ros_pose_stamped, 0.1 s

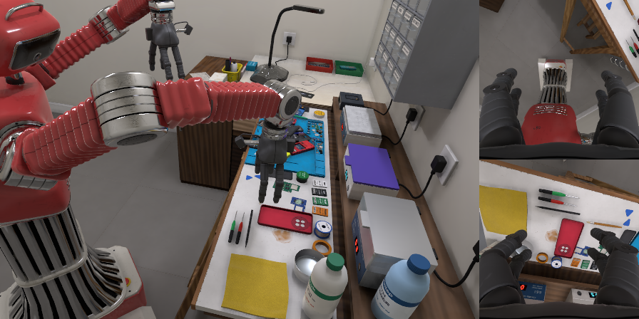R 563 -462 931, -1 0 -100, 51 86 -1, 99, tips 18 -58 147, 18 57 147, -18 57 147, -18 -57 147. L 470 -44 1099, 0 0 -100, 0 -100 0, 126, tips 18 74 147, 18 -74 147, -18 -74 147, -18 74 147. Camera 139 -928 1446, 47 66 -58, 84 -54 6
right_pose: {position: {x: 0.5632, y: -0.4617, z: 0.9314}, orientation: {x: -0.267, y: -0.964, z: 0.003, w: 0.006}}
right_gripper: {position: 0.0991}
right_thumb: {thumb_x: 0.0184, thumb_y: -0.0579, thumb_z: 0.1465}
right_index: {index_x: 0.0184, index_y: 0.0572, index_z: 0.1466}
right_middle: {middle_x: -0.0184, middle_y: 0.0572, middle_z: 0.1466}
right_ring: {ring_x: -0.0184, ring_y: -0.0572, ring_z: 0.1466}
left_pose: {position: {x: 0.4695, y: -0.0444, z: 1.0990}, orientation: {x: 1.000, y: 0.000, z: 0.000, w: 0.000}}
left_gripper: {position: 0.1261}
left_thumb: {thumb_x: 0.0184, thumb_y: 0.0740, thumb_z: 0.1466}
left_index: {index_x: 0.0184, index_y: -0.0741, index_z: 0.1465}
left_middle: {middle_x: -0.0184, middle_y: -0.0741, middle_z: 0.1465}
left_ring: {ring_x: -0.0184, ring_y: 0.0741, ring_z: 0.1465}

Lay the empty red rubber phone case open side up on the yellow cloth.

right_pose: {position: {x: 0.6008, y: -0.4688, z: 0.8877}, orientation: {x: -0.321, y: -0.947, z: -0.002, w: 0.002}}
right_gripper: {position: 0.0992}
right_thumb: {thumb_x: 0.0184, thumb_y: -0.0584, thumb_z: 0.1462}
right_index: {index_x: 0.0184, index_y: 0.0582, index_z: 0.1469}
right_middle: {middle_x: -0.0184, middle_y: 0.0582, middle_z: 0.1469}
right_ring: {ring_x: -0.0184, ring_y: -0.0582, ring_z: 0.1469}
left_pose: {position: {x: 0.4697, y: -0.0446, z: 1.0988}, orientation: {x: 1.000, y: 0.000, z: 0.000, w: 0.000}}
